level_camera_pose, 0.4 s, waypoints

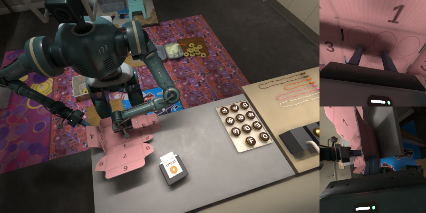R -437 867 334, 74 56 -36, -66 72 -23, 0. L -234 931 329, 0 100 -1, -97 0 -26, 54. Base. Camera 946, -2 88 48, 100 2 0
R391717333574556464434572477000 L441733332500600499403500474054 B500500500

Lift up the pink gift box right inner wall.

R396712333577561481437576488001 L442734333501600499403500476054
